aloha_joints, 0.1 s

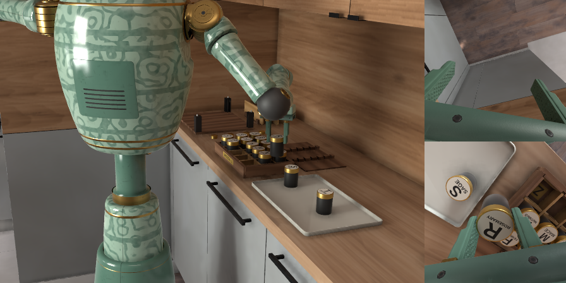R joints -31 41 23 123 87 -122 58, 214 -446 148, -1 -2 -100, 16 99 -2, 47. L joints 97 66 -94 102 129 -112 73, 425 369 364, 0 0 -100, 0 100 0, 110. Torso joints 585. Base. Camera -1504 -577 674, 93 19 -30, 21 -98 1
[1.697, 1.155, -1.640, 1.787, 2.260, -1.950, 1.267, 1.00, -0.534, 0.711, 0.396, 2.152, 1.524, -2.136, 1.016, 0.42, 0.585, 0.000, 0.000, 0.000]

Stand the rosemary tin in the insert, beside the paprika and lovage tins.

[1.698, 1.155, -1.639, 1.786, 2.262, -1.951, 1.267, 1.00, -0.360, 0.742, 0.194, 2.143, 1.534, -2.187, 1.211, 0.37, 0.585, 0.000, 0.000, 0.000]
